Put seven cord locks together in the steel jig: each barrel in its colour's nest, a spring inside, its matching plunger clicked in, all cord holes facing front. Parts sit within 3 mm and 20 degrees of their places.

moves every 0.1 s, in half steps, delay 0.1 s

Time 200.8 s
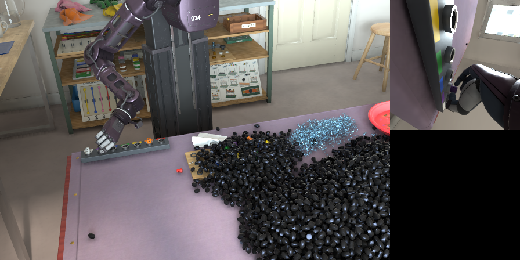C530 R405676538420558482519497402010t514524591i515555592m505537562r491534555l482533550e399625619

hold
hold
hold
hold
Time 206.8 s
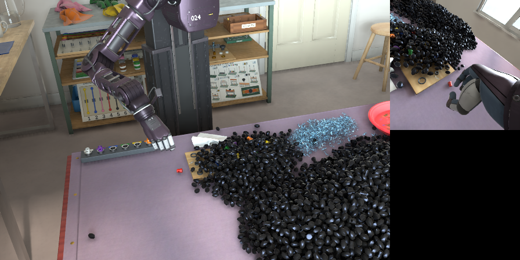C530 R468668520523595522557505418006t515526591i515553592m505536563r491534556l482533550e408624584

R551526483516490468500
R542538488515490469500
R525542493509494480500
R510536498
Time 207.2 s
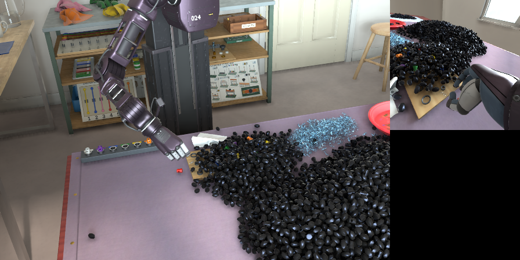C530 R478673517541585534564500423006t515526591i515553592m505536563r491534556l482533550e419629579

R502522501
R501508503
hold
hold
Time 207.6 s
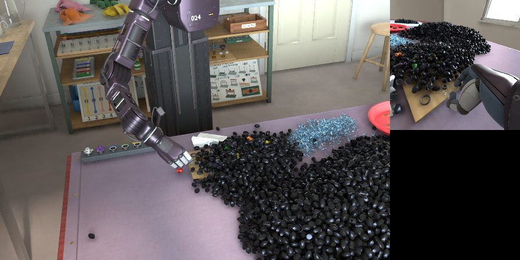C530 R479677517542584534564500423006t515526591i515553592m505536563r491534556l482533550e420630579

hold
R506506507500498500500
R512512512500496500500
R515516515502494501500
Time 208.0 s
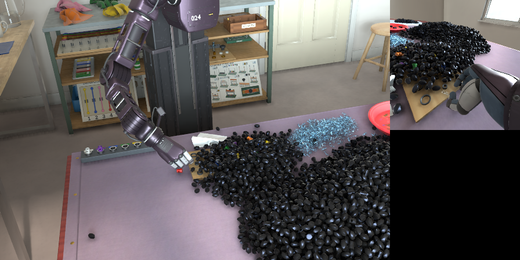C530 R479678518542584535565500424006t515526591i515553592m505536563r491534556l482533550e421631580

R516516513502494501500
R511514509500496500500
R505512504
R501510503
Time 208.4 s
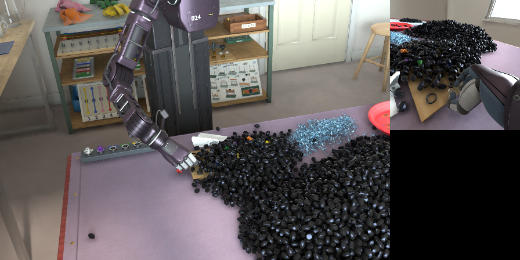C530 R482681520540584537567500426006t515526591i515553592m505536563r491534556l482533550e423632580

R500510500
hold
hold
hold
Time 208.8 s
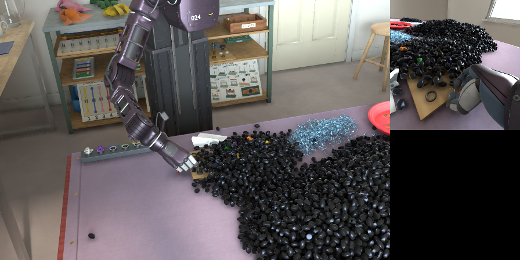C530 R481683520541584536567500426006t515526590i515553592m505536563r491534556l482533550e423632580

hold
hold
hold
hold
Ri499501500
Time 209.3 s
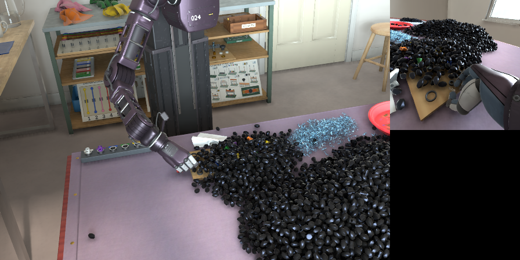C530 R481683520541584536567500426006t515526590i515553592m505536563r491534556l482533550e423632580

hold
hold
R502502501
Rt499504500i500496500
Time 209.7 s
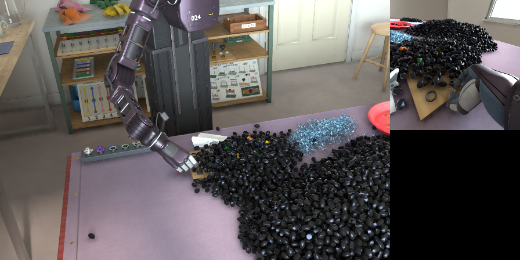C530 R481683520540584536567500426006t515526590i515553591m505536563r491534556l482533550e423632580

Rt500504500
Ri501495500
Rt500503500i501495500
Ri501495500
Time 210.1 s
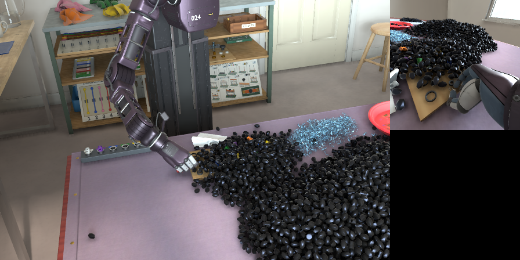C530 R481683520540584536567500426001t515529590i516548592m505536563r491534556l482533550e423632580

Rt499503500i500495500
Rt499498500i500495500
Ri500495499
Rt500502499i501498499m500500499r500500499
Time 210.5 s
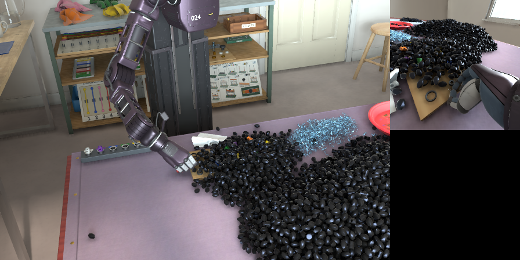C530 R482683520541584536567500426000t515528590i516543592m506536563r491534556l482533550e424632580

R501502503t500504499i501498498m500500498r500500498l501500498
Rm500500497
Ri500498499m500500497r500500497
Rl500500498
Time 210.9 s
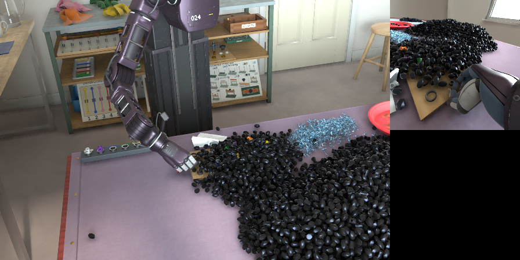C530 R481683520540584537567500426000t515530590i516544592m506536560r491534554l482533548e423632580

hold
Rm500500498r500501498l500501499
hold
Rt500504499i501497498l500501499
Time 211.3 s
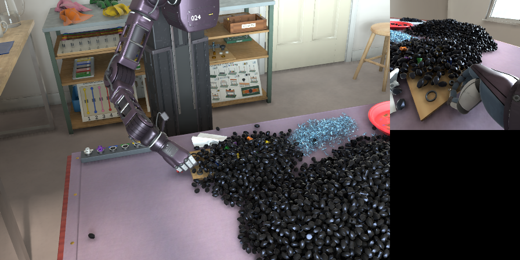C530 R481683520540584537567500426000t515530590i516543592m506536558r491535551l482534547e423632580

Rt500505499i501496498m500501499r500500499
Rt500505498m500501498r500500498l500500498
hold
Rm500500498r500501498
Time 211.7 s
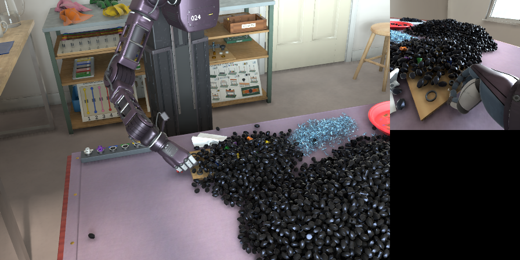C530 R481683520540584537567500426000t515530590i517544592m506537556r492535550l482534545e423632580

Rl500501499
hold
R502502501
hold
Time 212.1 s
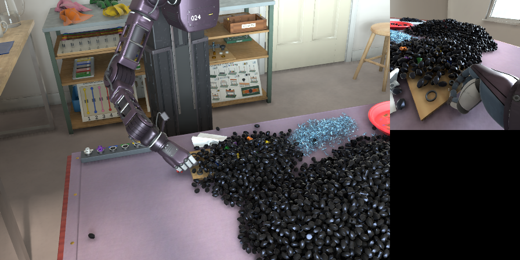C530 R481683520540584537567500426000t515530590i517544592m506537554r492536548l481535544e423632580

hold
R502500501
R502498501t500504499
R502494501
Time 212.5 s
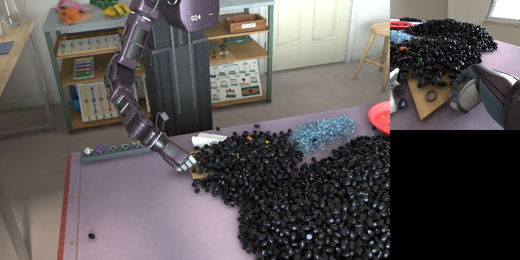C530 R481683520540584537567500426000t515530590i517544592m506537554r492536548l481535544e423632580

R502490501t500503499i500497498m500500501r500500501l501499501
R502488501
R502486501m500500502r500499502
Rl500500501
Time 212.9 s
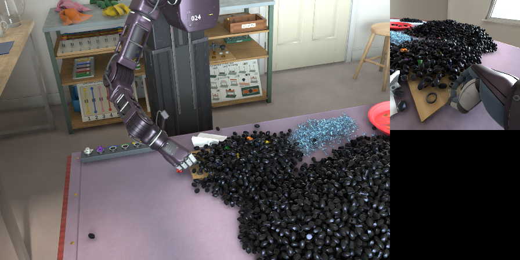C530 R482681520540584537567500426000t515530591i516544592m506537555r492535550l482534545e422632580

hold
hold
hold
hold
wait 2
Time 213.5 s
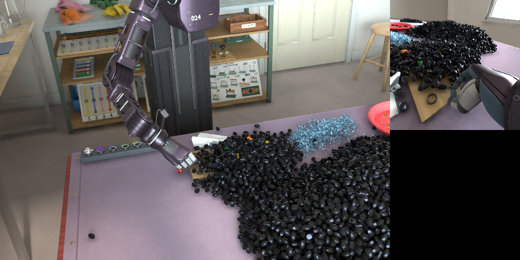C530 R482680520540584537567500426000t515530591i516544592m506537556r492535551l482534546e422631580

hold
hold
hold
hold
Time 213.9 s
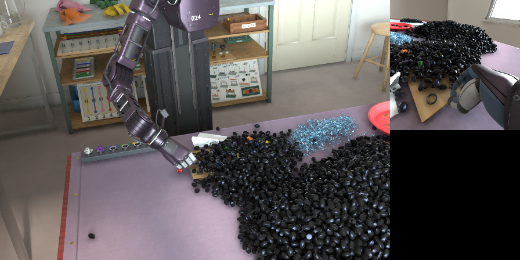C530 R482680520540584537567500426000t515530591i516544592m506537556r492535551l482534546e422632580

hold
hold
hold
hold
hold
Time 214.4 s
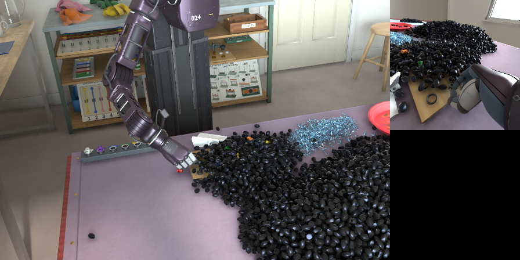C530 R482680520540584537567500426000t515530591i516544592m506537556r492535551l482534546e422632580

hold
hold
hold
hold
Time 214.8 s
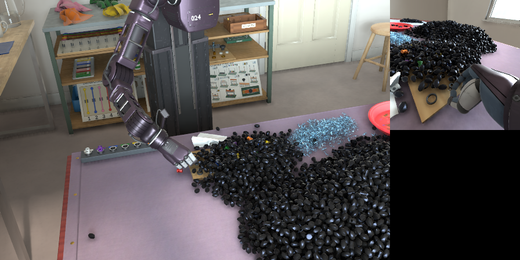C530 R482680520540584537567500426000t515530591i516544592m506537556r492535551l482534546e422632580

hold
hold
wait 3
R501492503
R501484503
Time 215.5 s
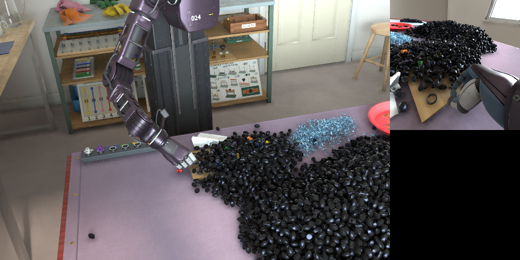C530 R482680520540584537567500426000t515530591i516544592m506537556r492535551l482534546e422631580

R500470500
R497454501498500504500
R487444505492502514500
R476442511484506523500
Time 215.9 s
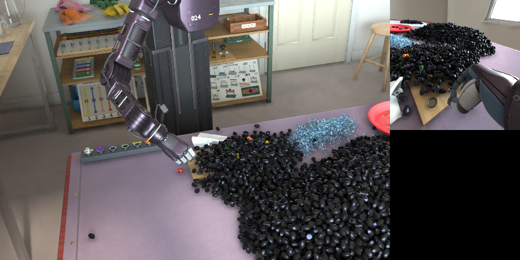C530 R481673520539585536567501426000t515530591i516544592m506537556r492535551l482534546e417628580

R459456515479508530500
R446470519478508532500
R438484519480506533500
R437492521480506533500
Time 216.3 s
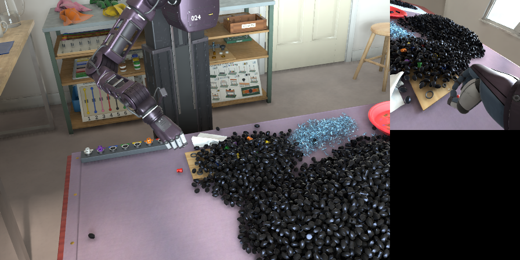C530 R471666522521595521562503422000t515530591i516544592m506537556r492535551l482534546e405621584

R437496521478508532500
R437498521478508532500
R435500520480508533500
R435500520480508533500
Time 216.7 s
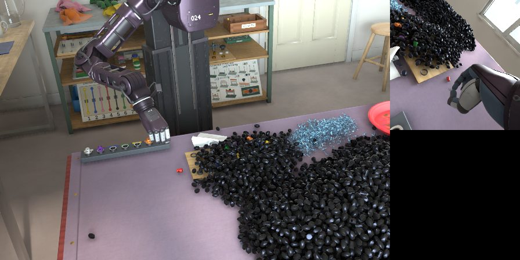C530 R457665526500600505557504418000t515530591i516544592m506537556r492535551l482534546e397617592

R435500520479508534500
R435500520479506534500e485502550
R435502520477506534500e490506554
R435502520477508534500
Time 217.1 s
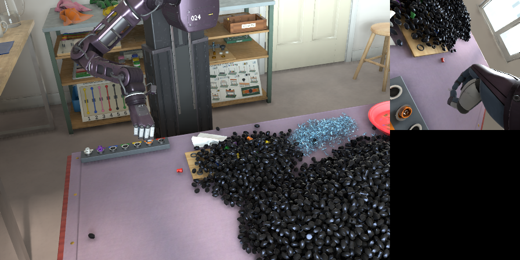C530 R441665530474596489551504414000t515530591i516544592m506537556r492535551l482534546e394617602

R438502519480508533500
R436504518480508533500
R436504518479508534500
R435504520477508534500
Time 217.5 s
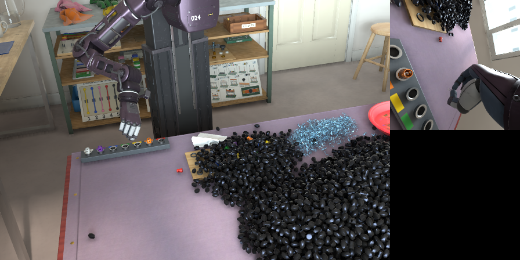C530 R429665533456587479546502411000t515530591i516544592m506537556r492535551l482534546e393618614

R436504518477508534500
R436506518477508534500
R436510516480508533500
R443514517480508531500
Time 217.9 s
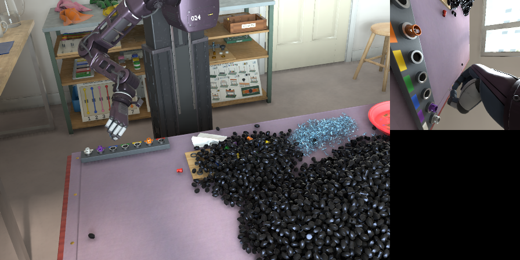C530 R414666536436570469541498409000t515530591i516544592m506537556r492535551l482534546e395620626

R460522511485506524500e521516533
R480526507489504515500
R493518501
R500508500499500502500
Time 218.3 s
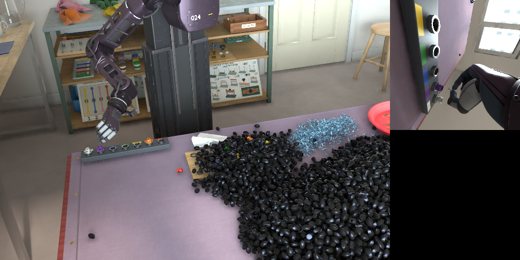C530 R407669538426558466538495408000t515530591i516544592m506537556r492535551l482534546e399623631

hold
hold
R503504499
R501508498
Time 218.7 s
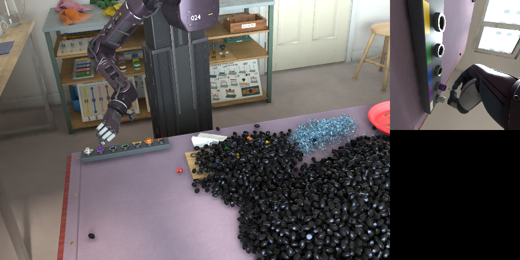C530 R406670538425557466539495408000t515530591i516544592m506537556r492535551l482534546e399623630

R501510498
R501510498
R503510499
R503508499
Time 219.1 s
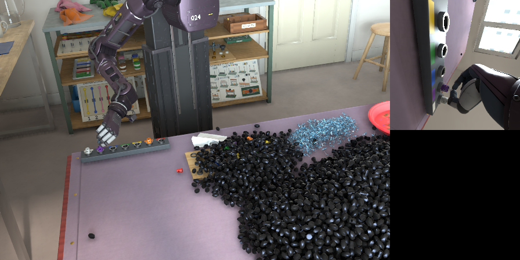C530 R406672538425557466539495408000t515530591i516544592m506537556r492535551l482534546e400624630

R502506501
Ri500498499
Rt500501500i500499500
Rt500499500i500501500
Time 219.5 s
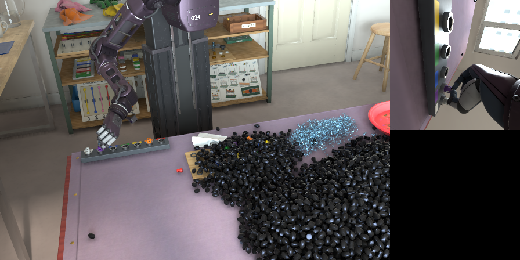C530 R406673538425557466539495408000t515530591i516544592m506537556r492535551l482534546e401625630

Rt500496500i500503500
Rt500494500i500505500
Ri499509500m500500503r500500502l500500501
Rt500498500m500499504r500499503
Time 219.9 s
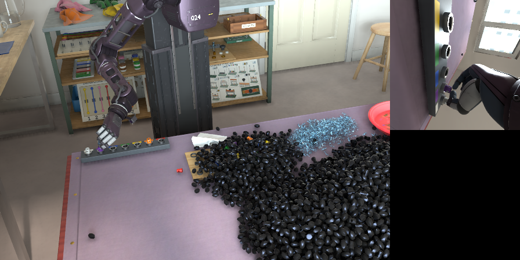C530 R406673538426557466539495408004t515526591i516547592m506537557r492535551l482534546e401625630

Rm500500504r500499504l500500501
Rt500501500m500500503l500500501
Rl500500501
Rr500500501l500500501
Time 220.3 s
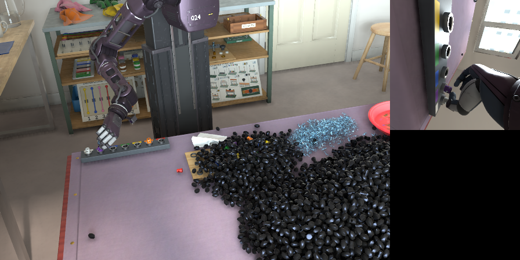C530 R406673538425557466539495408008t515525591i515554592m506537561r492534555l482534547e401625630

Rl500500501
Rl501499503
hold
Rl500500501
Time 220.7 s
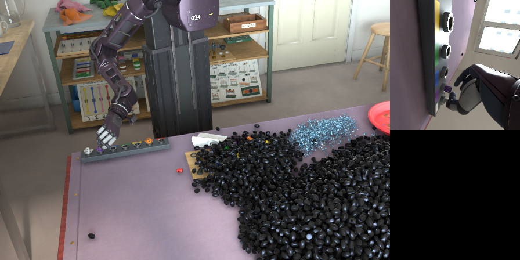C530 R406673538425557466539495408007t515525591i515554592m506537562r492534555l482533550e401625630

Rl500499500
hold
Rl501500500
hold
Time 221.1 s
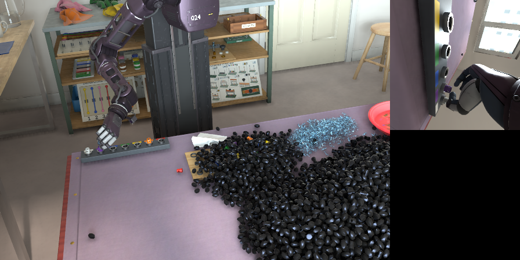C530 R406673538425557466539495408007t515525591i515554592m506537562r492534555l482532550e401625630

hold
hold
hold
hold
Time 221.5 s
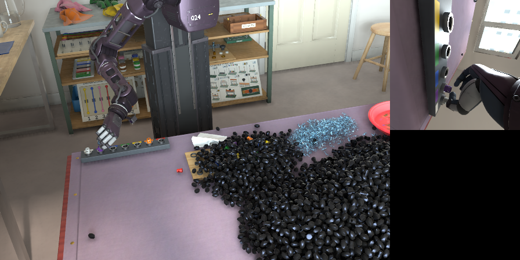C530 R406673538425557466539495408007t515525591i515554592m506537562r492534555l483533550e401625630

hold
hold
hold
hold
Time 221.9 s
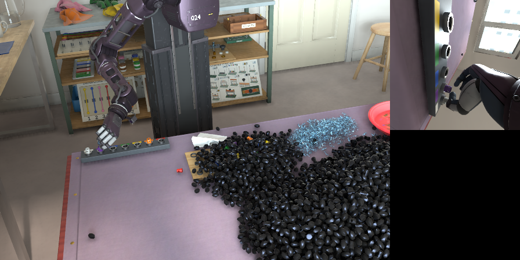C530 R406673538425557466539495408007t515525591i515554592m506537562r492534555l483533550e401625630

hold
hold
hold
hold
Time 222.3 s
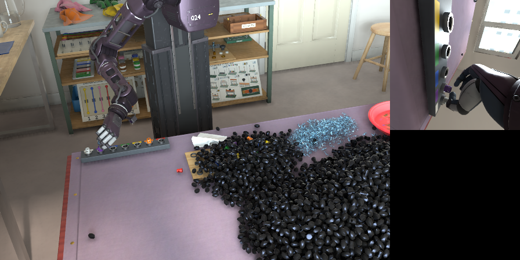C530 R406673538425557466539495408007t515525591i515554592m506537562r492534555l483533550e401625630

hold
hold
hold
hold
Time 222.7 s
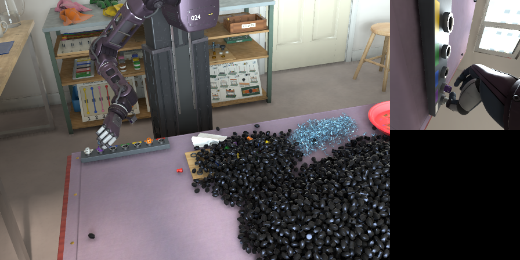C530 R406673538425557466539495408007t515525591i515554592m506537562r492534555l483533550e401625630

hold
hold
hold
hold
R503490499
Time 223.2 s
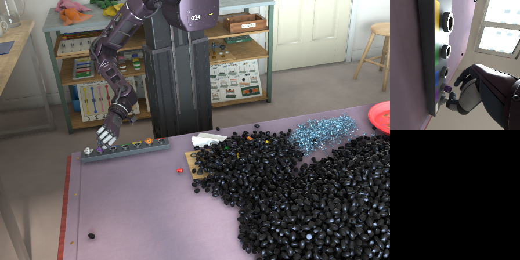C530 R406673538425557466539495408007t515525591i515554592m506537562r492534555l483533550e401625630

R503482499
R505472498507494490500
R512466497515488480500
R515462495520482474500
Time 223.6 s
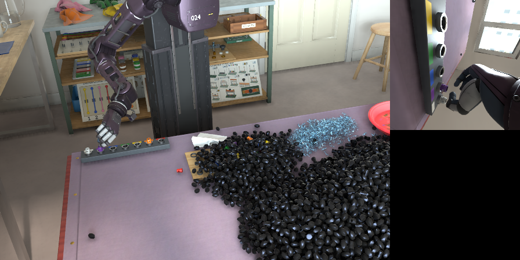C530 R407669538429562466541496409007t515525591i515554592m506537562r492534555l483533550e395619629

R518462494520482474500
R518462494520484474500e452428471
R518466494517484475500e464440476
R512476497512490483500e479462487
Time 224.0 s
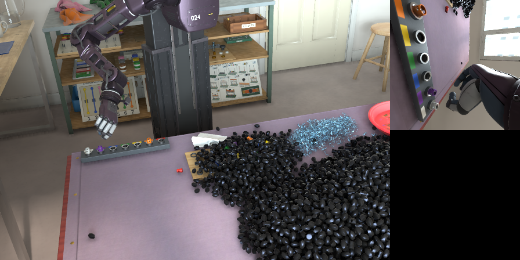C530 R411662537448579468552500415007t515525591i515554592m506537562r492534555l483533550e386605623

hold
hold
R503500499500500500500
hold
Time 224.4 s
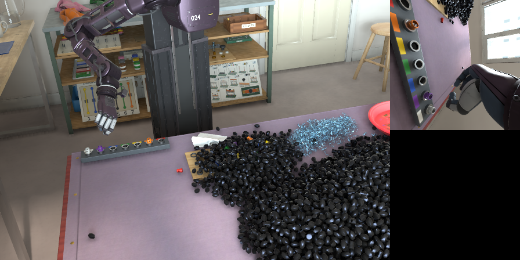C530 R411660537451582469554500416007t515525591i515554592m506537562r492534555l483533550e385603622

hold
R502500501t500499501i499501502
Rt500494507i498508508
Rt500481513i498521513
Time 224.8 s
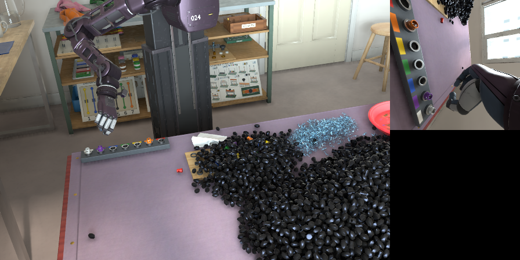C530 R412660537451582469554500416008t515525591i514554593m506537562r492534555l483533550e385603622

Rt501470512i499530510
Rt500472506i500525503
Rt498481500i501514498
hold
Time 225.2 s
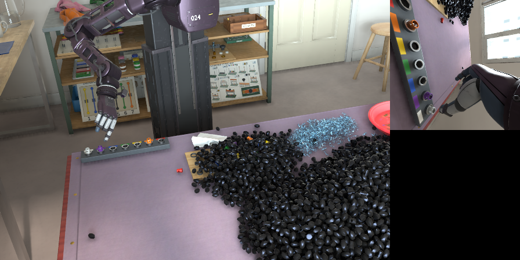C530 R412660537451582469554500416055t515494605i513586605m506537562r492534555l483533550e385603622

hold
hold
hold
hold
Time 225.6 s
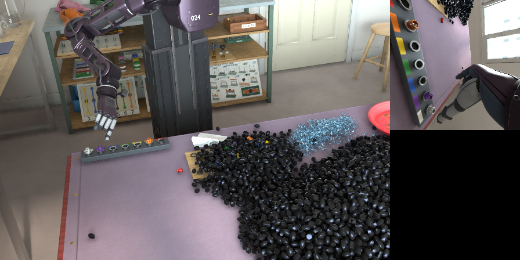C530 R412660537451582469554500416059t513489603i513585605m506537562r492534555l483533550e385603622

R528500501502490501500t500507501i500496500e506514501
R555500504503478499500t500516501i500488500e513524501
R580498506503468499500t500515501e510522491
R591498506505464498500t500512500e502508470
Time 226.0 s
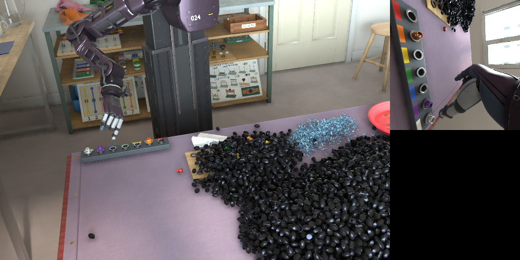C530 R421660537456582464564501423041t513502605i513574606m506537562r492534555l483533550e386607622

R600498505505460498500t499512500i499492499e497498451
R600500505505460498500t499513500i499488500e497492440
R602500506505460498500t500512500i500488500
R602500506505460498500t500509500i500488500
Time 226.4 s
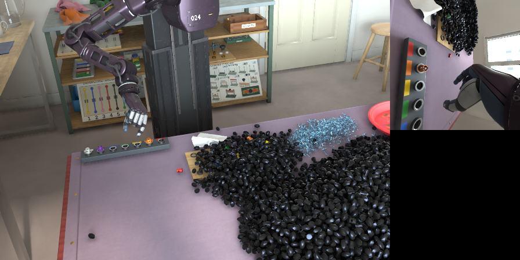C530 R441660538468584457583503444021t512516605i512563605m506537562r492534555l483533550e386606611

R600500505505458498500t500509500
R600500505507458499500t500503500
R600498505507460499500t500504500i500496500
R600498505505460498500t500502499i500497499
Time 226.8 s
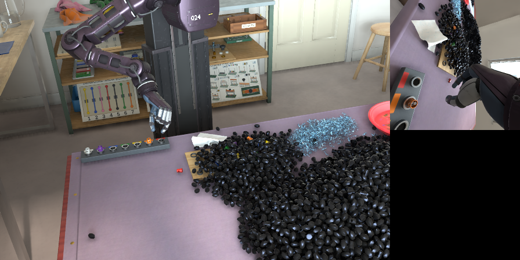C530 R462660539481586453595504469011t512523605i513555605m506537562r492534555l483533550e390606594

R600500505505460498500t501504499i501495499m500500498r500500498l500500499
R601500504506458496500t500502500i500498500m499500500r500501500l500499500
R602498504508458497500t500503500i500497500m500500499r500500499l500500499
R602498504507458499500m500500498r500501498l500500498
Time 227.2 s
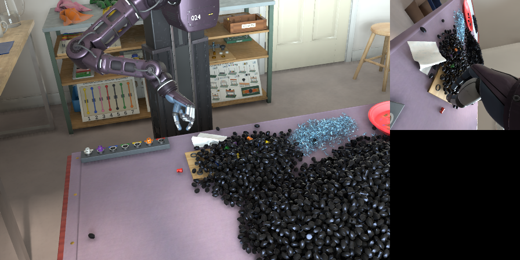C530 R482660540496588452600503498005t513526604i513552605m505537561r492534555l482533549e399611580

R600498505505460498500t500499500i500501500m500500501r500500501l500500501
R602500504506458496500
R601502504506460496500r500500502e577536457
R598506505505460498500m500500501e582534461
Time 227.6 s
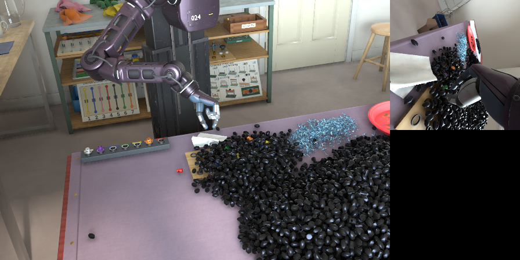C530 R503661541510590457597502526006t513526604i513552605m505537562r492534555l482533550e413618570

R583520505505464498500
R564532503505470498500
R536538502503482499500
R514536504500492500500
